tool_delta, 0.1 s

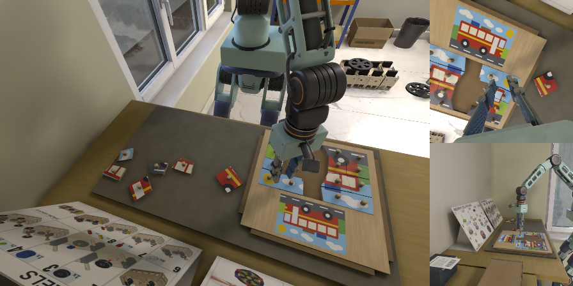R 150 491 270, 1 100 -1, -96 0 -29, 31. Base. Camera 576, -6 78 62, 100 7 0

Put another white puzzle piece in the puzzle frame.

R488540494500500500500
